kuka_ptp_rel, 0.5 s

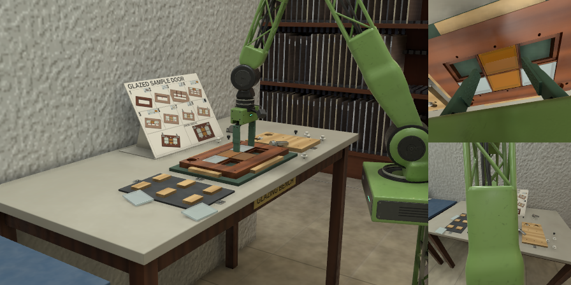R joints 5 25 135 0 20 19, 591 -43 55, 0 0 -100, 39 92 0, 87. Torso joints 558. Base. Camera 364 1616 497, 19 -95 -25, -98 -20 0

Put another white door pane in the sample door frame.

PTP_REL {A1 0.00, A2 -0.12, A3 -0.06, A4 0.00, A5 0.16, A6 0.00}
SET_base({forward 0.1, left 0.2, turn_left 0.07})
